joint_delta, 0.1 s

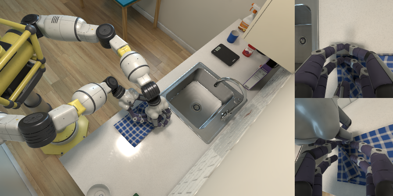R joints 108 -3 -119 84 -127 67 55, 914 101 975, 81 -5 -58, -40 -77 -50, 50, tips 30 -38 235, 29 38 235, -29 38 234, -29 -38 235. L joints 97 9 -99 51 89 -69 103, 1021 83 949, 36 -7 -93, -50 -86 -13, 0, tips 30 12 234, 29 -10 235, -29 -10 234, -29 12 234. Torso joints 605. Camera 961 -421 2160, -6 47 -88, 96 28 8

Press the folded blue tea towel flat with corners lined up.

R497491503486502499494501t500500500i500500501m500501500r500500500 L500500500501500501500500t500495498i500507497m500506498r500495498
